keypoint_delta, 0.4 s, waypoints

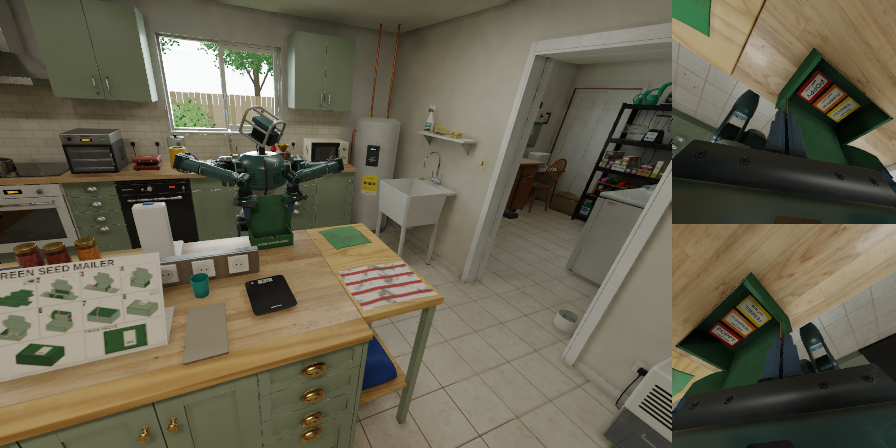R -427 604 1349, -4 98 20, -100 -4 -1, 2. L -217 602 1442, -12 98 16, -69 3 -72, 2. Base. Camera 770, 3 42 91, 100 -6 0

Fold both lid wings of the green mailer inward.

R553534453455474564468477548 L496536429486475577488477557 B500500500
